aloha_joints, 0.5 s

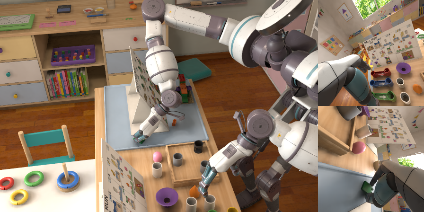R joints -37 132 37 128 -161 65 -111, 679 -264 34, 30 -52 -80, 88 48 1, 12, tips 21 35 153, 23 81 155, 8 54 85. L joints 106 70 -59 126 65 -84 53, 661 299 273, 0 0 -100, -100 0 0, 119, tips 22 14 152, 30 -130 154, 6 -130 154. Torso joints 364. Camera 1243 889 1255, -39 -67 -63, -85 52 -2
[1.844, 1.219, -1.023, 2.206, 1.131, -1.463, 0.923, 1.00, 0.022, 0.014, 0.152, 0.030, -0.130, 0.154, 0.006, -0.130, 0.154, -0.646, 2.311, 0.647, 2.228, -2.805, 1.133, -1.936, 0.10, 0.021, 0.035, 0.153, 0.023, 0.081, 0.155, 0.008, 0.054, 0.085, 0.364]

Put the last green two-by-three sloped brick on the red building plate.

[1.844, 1.219, -1.023, 2.206, 1.132, -1.462, 0.923, 1.00, 0.022, 0.014, 0.152, 0.030, -0.130, 0.154, 0.006, -0.130, 0.154, -0.618, 2.351, 0.690, 2.236, -2.661, 1.248, -1.879, 0.00, 0.023, 0.052, 0.149, 0.025, 0.066, 0.150, 0.008, 0.054, 0.080, 0.364]
